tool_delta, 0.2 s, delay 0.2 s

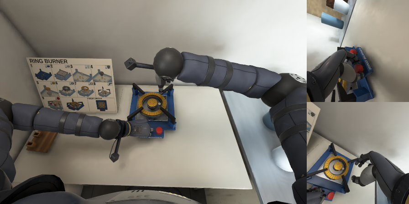R 33 405 369, 0 100 0, 12 0 99, 37, tips 15 21 124, 24 73 125, 6 73 125, -10 40 66, -22 39 60. L -50 623 270, 1 89 46, -100 -1 3, 26, tips 15 -24 125, 25 -64 125, 5 -66 126, -11 -43 55, -22 -42 50. Base. Head 6 54. Camera 672, 0 81 58, 100 0 0

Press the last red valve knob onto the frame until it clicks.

R500501501500500500501t500500500i500500500m500500500r500500500l500500500 L495501494500500500516t499507500i499487500m500493500r500501503l501502505 B500500500 E500500
